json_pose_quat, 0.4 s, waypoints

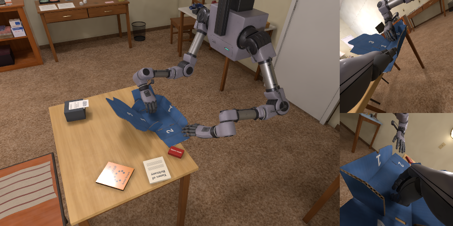R 511 -56 780, -1 15 -99, -5 99 15, 11, tips 15 34 124, 22 60 125, 5 60 125, -12 61 122, -31 61 109. L 378 280 764, 6 -23 -97, -54 81 -22, 29, tips 56 -104 74, 30 -143 97, 5 -153 102, -20 -145 97, -44 -122 85. Base. Camera 970 992 1702, -38 -67 -64, -88 47 2
{"right": {"position": [0.511, -0.056, 0.780], "rotation": [0.003, 0.027, -0.997, -0.075], "gripper": 0.011, "thumb": [0.015, 0.034, 0.124], "index": [0.022, 0.060, 0.125], "middle": [0.005, 0.060, 0.125], "ring": [-0.012, 0.061, 0.122], "little": [-0.031, 0.061, 0.109]}, "left": {"position": [0.378, 0.280, 0.764], "rotation": [0.004, 0.283, -0.952, 0.119], "gripper": 0.029, "thumb": [0.056, -0.104, 0.074], "index": [0.030, -0.143, 0.097], "middle": [0.005, -0.153, 0.102], "ring": [-0.020, -0.145, 0.097], "little": [-0.044, -0.122, 0.085]}, "base": [0.000, 0.000, 0.000]}

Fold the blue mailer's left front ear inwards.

{"right": {"position": [0.510, -0.056, 0.768], "rotation": [0.004, 0.028, -0.996, -0.079], "gripper": 0.027, "thumb": [0.009, 0.019, 0.126], "index": [0.021, 0.060, 0.126], "middle": [0.005, 0.061, 0.125], "ring": [-0.012, 0.062, 0.122]}, "left": {"position": [0.323, 0.253, 0.749], "rotation": [0.049, 0.306, -0.942, 0.131], "thumb": [0.055, -0.103, 0.074]}}
